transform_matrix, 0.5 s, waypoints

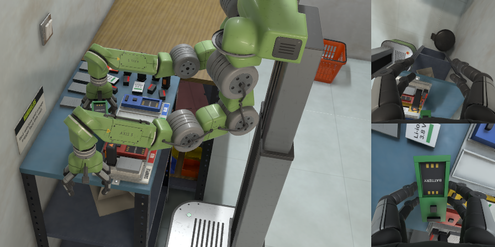R 528 -13 75, 1 0 -100, -95 -31 -1, 54, tips 18 -35 146, 18 35 146, -18 35 146, -18 -35 146. L 441 406 164, 0 0 -100, 96 27 0, 76, tips 18 46 146, 18 -46 147, -18 -46 147, -18 46 147. Base. Camera 127 1242 1226, 5 -74 -67, -99 -14 9
right matrix: 0.313 -0.950 0.011 0.528 -0.950 -0.313 0.002 -0.013 0.001 -0.011 -1.000 0.075; gripper: 0.054; thumb: 0.018 -0.035 0.146; index: 0.018 0.035 0.146; middle: -0.018 0.035 0.146; ring: -0.018 -0.035 0.146
left matrix: -0.273 0.962 0.001 0.441 0.962 0.273 -0.004 0.406 -0.004 0.000 -1.000 0.164; gripper: 0.076; thumb: 0.018 0.046 0.146; index: 0.018 -0.046 0.147; middle: -0.018 -0.046 0.147; ring: -0.018 0.046 0.147
base: 0.000 0.000 0.000

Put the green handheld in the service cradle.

right matrix: -0.709 -0.705 0.003 0.452 -0.705 0.709 0.001 -0.054 -0.002 -0.001 -1.000 0.088; gripper: 0.039; thumb: 0.018 -0.013 0.141; index: 0.018 0.003 0.137; middle: -0.018 0.003 0.137; ring: -0.018 -0.002 0.136
left matrix: -0.257 0.966 0.000 0.441 0.966 0.257 -0.003 0.407 -0.003 0.000 -1.000 0.164; gripper: 0.077; thumb: 0.018 0.047 0.146; index: 0.018 -0.047 0.146; middle: -0.018 -0.047 0.146
